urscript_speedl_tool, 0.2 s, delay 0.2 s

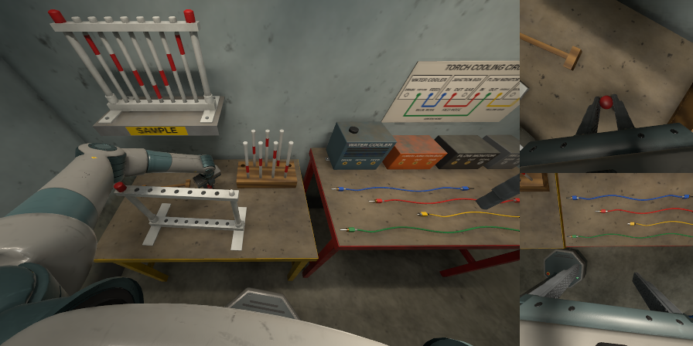R 583 346 194, 0 100 0, 99 0 -15, 128. L -287 795 569, -20 95 22, 74 0 67, 29. Base. Camera 827, 0 76 65, 100 0 0

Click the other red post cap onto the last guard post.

speedl(in_tool([0.000, 0.000, 0.000, 0.00, 0.00, 0.00]), a=5) # right
rq_move(0) # right
speedl(in_tool([-0.044, 0.011, -0.233, 0.01, 0.01, -0.04]), a=5) # left
rq_move(255) # left
set_base([0.000, 0.000, 0.00])
